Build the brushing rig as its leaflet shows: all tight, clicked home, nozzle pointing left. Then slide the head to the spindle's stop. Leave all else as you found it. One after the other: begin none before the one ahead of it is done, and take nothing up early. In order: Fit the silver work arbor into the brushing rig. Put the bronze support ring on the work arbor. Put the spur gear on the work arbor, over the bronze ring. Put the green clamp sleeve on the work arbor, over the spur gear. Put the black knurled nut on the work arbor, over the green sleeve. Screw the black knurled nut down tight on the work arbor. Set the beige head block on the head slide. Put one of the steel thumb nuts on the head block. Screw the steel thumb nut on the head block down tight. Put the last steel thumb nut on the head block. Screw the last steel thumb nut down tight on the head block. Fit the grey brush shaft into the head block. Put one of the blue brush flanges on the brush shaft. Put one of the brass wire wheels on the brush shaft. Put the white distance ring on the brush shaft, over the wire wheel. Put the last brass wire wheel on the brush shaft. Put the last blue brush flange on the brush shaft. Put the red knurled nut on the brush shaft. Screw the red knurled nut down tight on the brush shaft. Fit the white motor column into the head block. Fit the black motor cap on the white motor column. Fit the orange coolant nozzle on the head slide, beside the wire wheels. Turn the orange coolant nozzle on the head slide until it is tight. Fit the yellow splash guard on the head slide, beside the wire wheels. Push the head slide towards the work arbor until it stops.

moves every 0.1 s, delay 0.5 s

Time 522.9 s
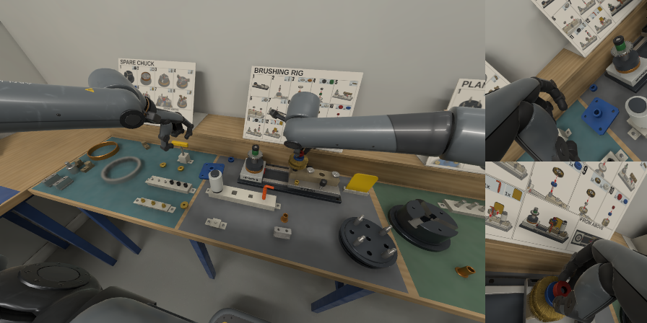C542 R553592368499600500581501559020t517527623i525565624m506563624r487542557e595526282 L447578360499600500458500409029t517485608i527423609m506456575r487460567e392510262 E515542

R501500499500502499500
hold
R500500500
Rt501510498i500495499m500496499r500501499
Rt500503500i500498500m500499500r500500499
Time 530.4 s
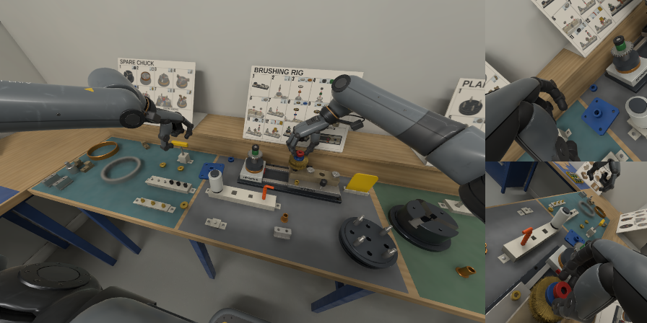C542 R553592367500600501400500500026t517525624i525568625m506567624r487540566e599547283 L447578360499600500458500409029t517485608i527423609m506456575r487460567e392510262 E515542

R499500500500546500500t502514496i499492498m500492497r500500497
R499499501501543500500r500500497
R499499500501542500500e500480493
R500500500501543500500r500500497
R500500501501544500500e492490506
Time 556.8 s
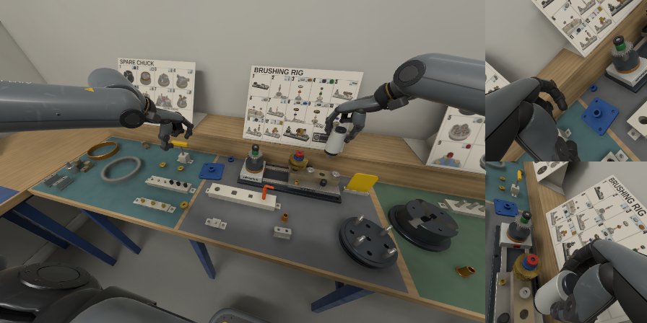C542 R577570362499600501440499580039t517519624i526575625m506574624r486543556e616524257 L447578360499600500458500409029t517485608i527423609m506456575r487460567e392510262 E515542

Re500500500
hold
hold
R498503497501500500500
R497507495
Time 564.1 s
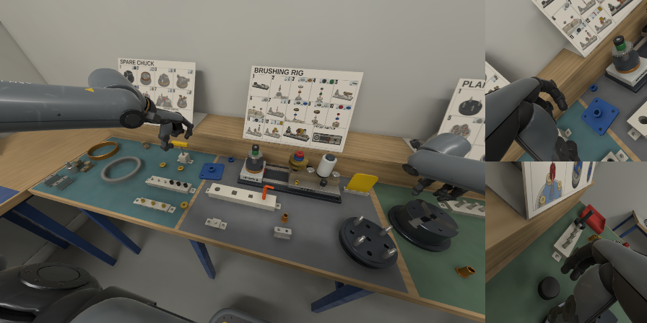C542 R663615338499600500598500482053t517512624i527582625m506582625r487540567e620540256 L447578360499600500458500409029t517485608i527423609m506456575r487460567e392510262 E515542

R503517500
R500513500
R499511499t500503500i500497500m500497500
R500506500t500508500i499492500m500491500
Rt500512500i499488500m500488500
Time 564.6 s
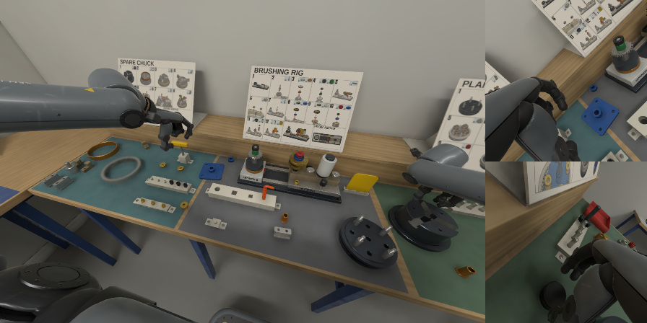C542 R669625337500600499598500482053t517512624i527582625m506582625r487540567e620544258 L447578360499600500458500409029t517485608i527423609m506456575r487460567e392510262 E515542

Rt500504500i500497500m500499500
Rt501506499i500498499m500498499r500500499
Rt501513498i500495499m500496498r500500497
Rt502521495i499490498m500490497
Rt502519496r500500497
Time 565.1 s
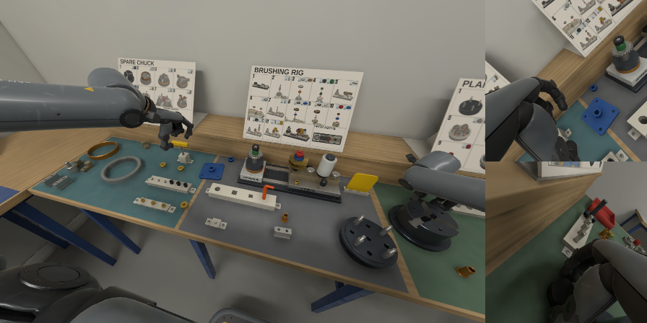C542 R670630337500600500598500482049t516513624i526579625m506578625r487540567e619547261 L447578360500600500458500409029t517485608i527423609m506456575r487460567e392510262 E515542

Rt502519496i499489498m500491498r500500497
R500497499r500500497
R500491499r500500497
R500484500r500500497
R500479500
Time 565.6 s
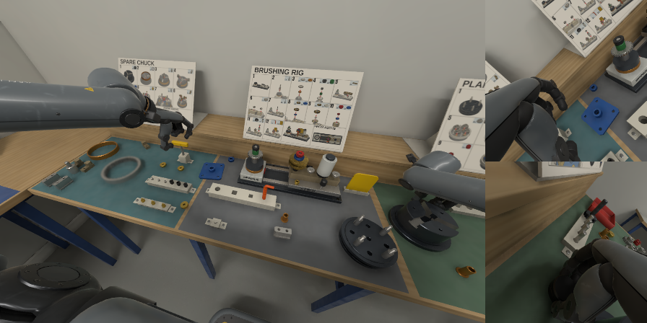C542 R670630337500600500598500482035t516521623i526573624m506572624r487540564e619547261 L447578360500600500458500409029t517485608i527423609m506456575r487460567e392510262 E515542

R500476500r500501498
R500477500
R500485500
Rr500501499
hold
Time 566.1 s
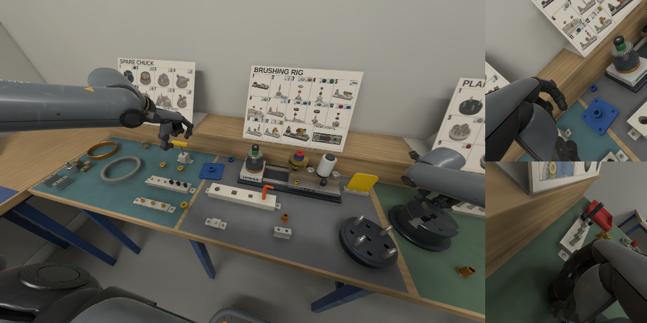C542 R670626337500600500598500482034t516521623i526572624m506571624r487540559e619545259 L447578360499600500458500409029t517485608i527423609m506456575r487460567e392510262 E515542

hold
R497487501
R492473502500499500500
R483468504501490500500e503480486
R475472505500481500500
R468477508500474500500
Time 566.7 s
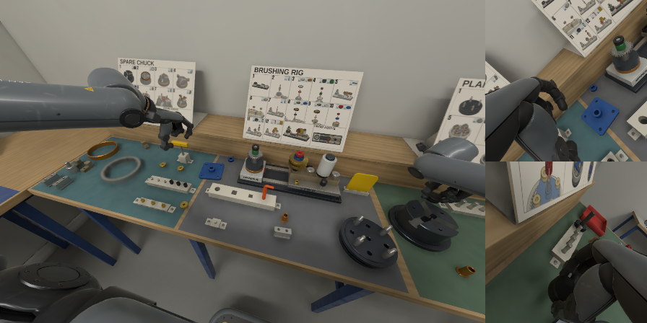C542 R670618337500600500598500482034t516521623i526572624m506571624r487542557e620542257 L447578360499600500458500409029t517485608i527423609m506456575r487460567e392510262 E515542

R463482510500470500500
R460485511500468500500
R458486511500467500500
R457487511499467501500
R456486511500468501500e501493487
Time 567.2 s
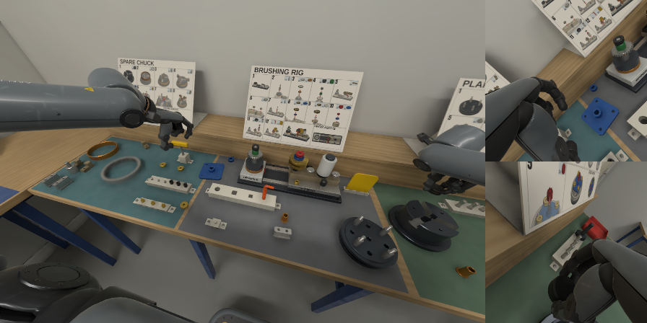C542 R665608338501600500600499492034t516521623i526572624m506571624r487542557e621535252 L447578360499600500458500409029t517485608i527423609m506456575r487460567e392510262 E515542

R457486511500468500500e500492491
R457486511500468500500
R457486512500467501500
R458486512500467501500 L500500500
R457485511500468501500
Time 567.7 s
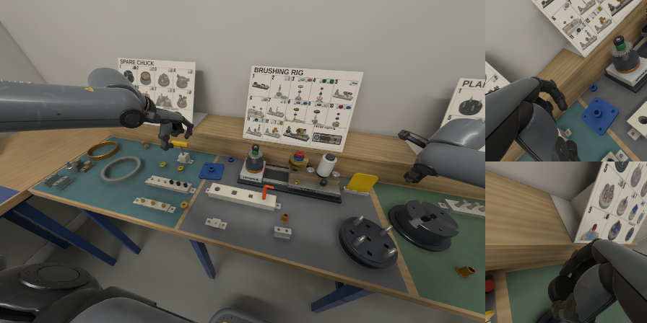C542 R644599344502600501588498547034t516521623i526572624m506571624r487542557e624531241 L447578360499600500458500409029t517485608i527423609m506456575r487460567e392510262 E515542

R457485511500468500500
R457486512500468500500e495493512
R457486512500468500500e493492516
R458486511499467500500
R459487511499467500500
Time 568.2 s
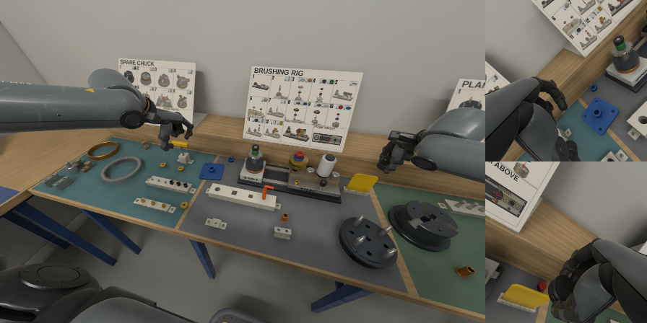C542 R618591350502600501539498592034t516521623i526572624m506571624r487542557e624528238 L447579360499600500458500409029t517485608i527423609m506456575r487460567e392510262 E515542

R464490510500468501500
R469495508500470501500
R476503506500480500500
R482509504500491500500
R490508502t501516497i499491498m500493498r500501499
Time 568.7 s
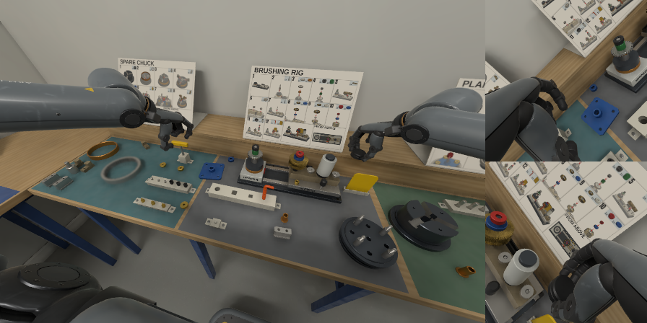C542 R595583356502600502480499598034t516521623i526572624m506571624r487542557e621525245 L447578360499600500458500409029t517485608i527423609m506456575r487460567e392510262 E515542

Rt501513498i500493499m500495499
hold
hold
Rm500494498
R500501500
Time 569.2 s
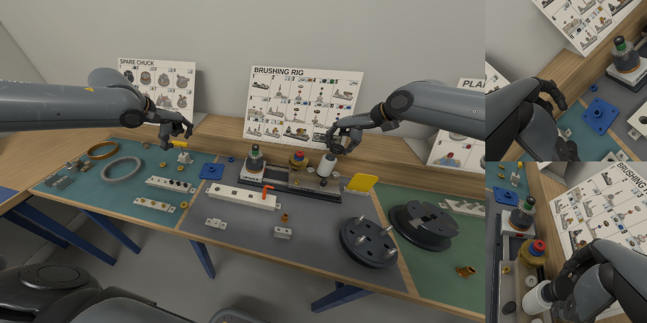C542 R579582360501600502442499581034t516521623i526572624m506571624r487542557e618527255 L447578360499600500458500409029t517485608i527423609m506456575r487460567e392510262 E515542

R500506500502500499500
R501512500503500499500
R501513500503500499500
R501510500e500500500
R500508500e499498501
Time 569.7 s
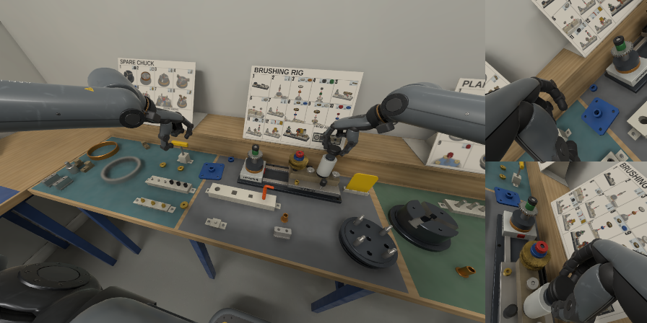C542 R578583360501600502441499581035t516521624i526573625m506571625r486543556e618527256 L447578360499600500458500409029t517485608i527423609m506456575r487460567e392510262 E515542

R499507499
R500505499
hold
hold
hold
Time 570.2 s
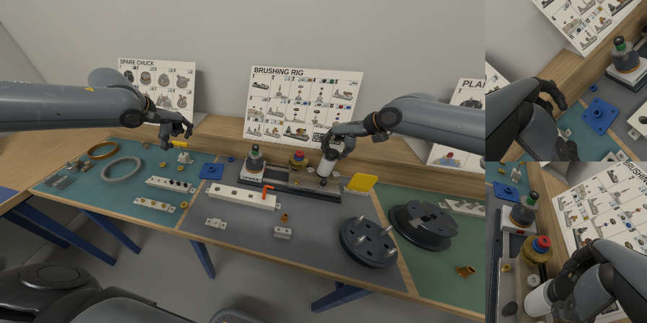C542 R579588361502600506442497581035t516521624i526573625m506571624r486543556e618528255 L447578360499600500458500409029t517485608i527423609m506456575r487460567e392510262 E515542

R500500500
R500501500t502516497i499491498m500493498
R500504500t503524494i499487497m500489496r500500501
R500507500t503525493i499486497m500488496
R500510499t503529491i499484496m500486495
R500512500t504532490i499482496m500485495
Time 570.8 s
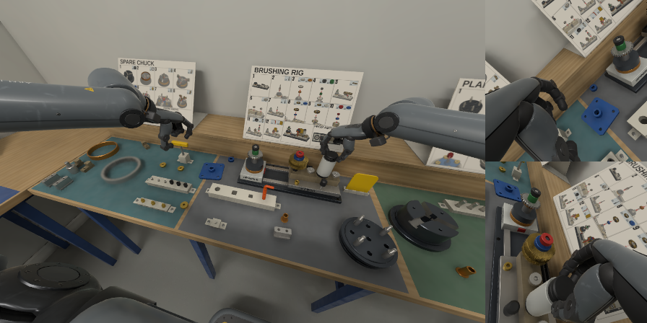C542 R579590361502600506441496581035t516521624i526573625m506571624r486543556e618528255 L447578360499600500458500409029t517485608i527423609m506456575r487460567e392510262 E515542

R501512500t505535488i498480495m500483494r500500499
Rt505536487i498479494m500482493
hold
Rt505536487
R501510500
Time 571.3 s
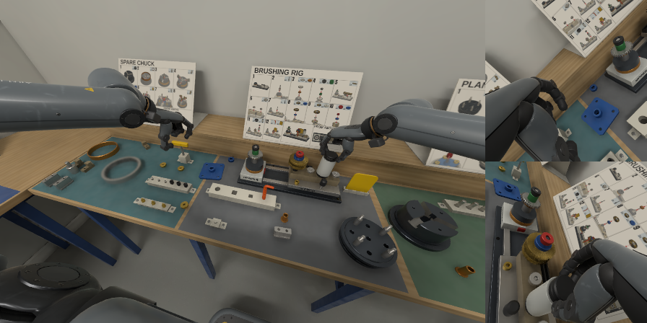C542 R579590361502600507442496581033t516521623i526572624m506571624r486543557e619529256 L447578360500600500458500409029t517485608i527423609m506456575r487460567e392510263 E515542

R501508500
R501505500
R501502500
R501500500
R500497500
R500495500
R500495500
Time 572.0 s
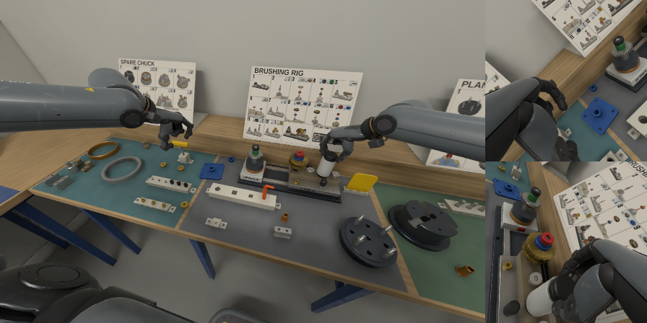C542 R579591361502600507442496581033t516522623i526572624m506570624r486543556e619529256 L447578360500600500458500409029t517485608i527423609m506456575r487460567e392510263 E515542

hold
hold
R499497500500500500500
hold
R500498500
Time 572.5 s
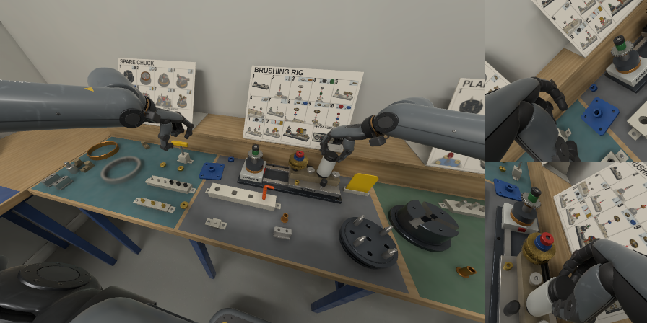C542 R579590361502600505442497581033t516521623i526572624m506570624r486543556e618529255 L447578360499600500458500409029t517485608i527423609m506456575r487460567e392510262 E515542

R500501500
R500505499
hold
hold
R500503500
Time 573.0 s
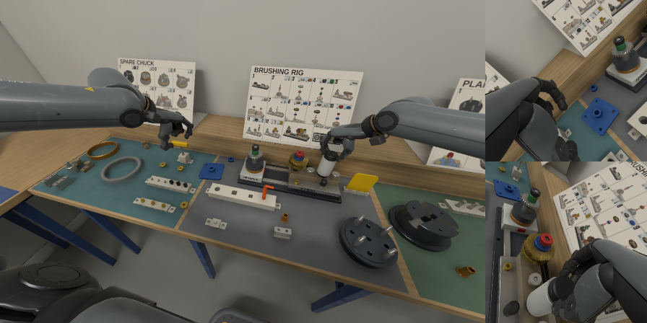C542 R579590361502600505442497581033t516521623i526572624m506570624r486543556e618529255 L447578360499600500458500409029t517485608i527423609m506456575r487460567e392510262 E515542

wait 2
Lt500501503i500497505m500500504
Lt500508511i501488513m500497521
Lt500518514i502478514m500477541
Lt500524510i502477507m500444543
Li501486501m500446527
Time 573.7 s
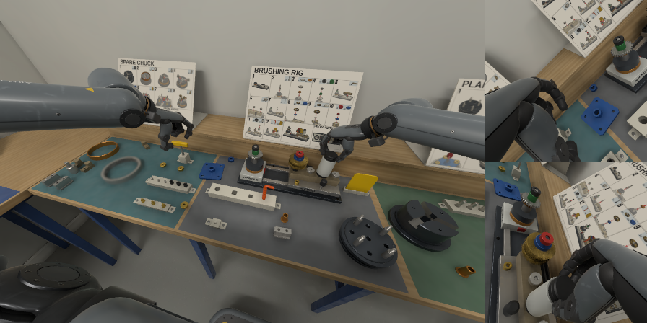C542 R579590361502600506442497581033t516521623i526572624m506570624r486543556e618529256 L447578360499600500458500409029t517485608i527423609m506456575r487460567e392510262 E515542

Lm500463509
Rt506537487m500483494 Lt500504499i500498500m500483500
Lm500492499
hold
hold
